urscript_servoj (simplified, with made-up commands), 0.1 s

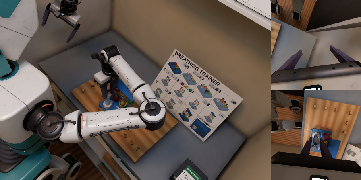R joints 107 51 -98 120 -78 89 -10, 381 -200 157, 0 0 -100, 98 -21 0, 34. L joints 139 8 -137 82 -47 95 -116, 455 194 272, -12 44 -89, -30 84 45, 128. Torso joints 333. Base. Camera -121 -554 993, 57 25 -78, 55 -82 14
right: servoj([1.8694, 0.8923, -1.7130, 2.0972, -1.3632, 1.5612, -0.1697])
right: rq_move(188)
left: servoj([2.4221, 0.1365, -2.3987, 1.4346, -0.8251, 1.6595, -2.0326])
left: rq_move(0)
set_torso([0.333])
set_base([0.000, 0.000, 0.0000])

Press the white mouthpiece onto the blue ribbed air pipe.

right: servoj([1.8747, 0.8909, -1.7078, 2.0946, -1.3556, 1.5677, -0.1695])
left: servoj([2.4215, 0.1368, -2.3991, 1.4355, -0.8255, 1.6586, -2.0322])
set_base([0.000, 0.000, -0.0002])
